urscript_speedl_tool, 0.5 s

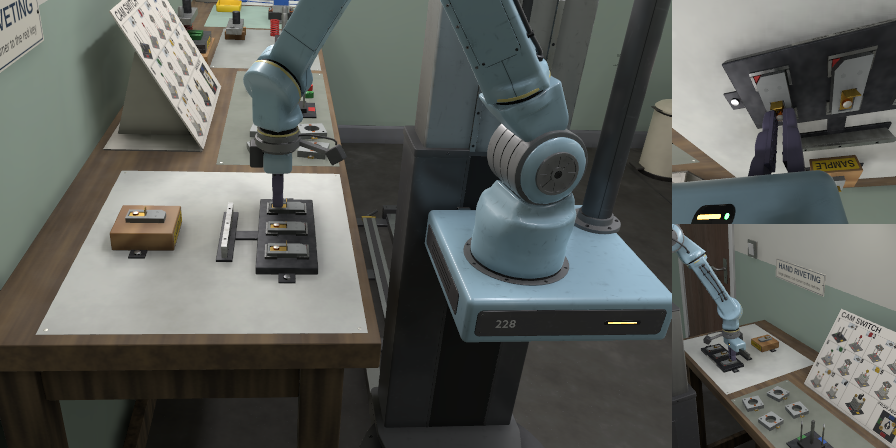R -71 474 954, 0 100 1, 7 1 -100, 7. Camera 510, 2 48 88, 100 -5 0

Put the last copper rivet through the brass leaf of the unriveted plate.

speedl(in_tool([0.001, 0.000, 0.005, 0.00, 0.00, 0.00]), a=5)
rq_move(255)
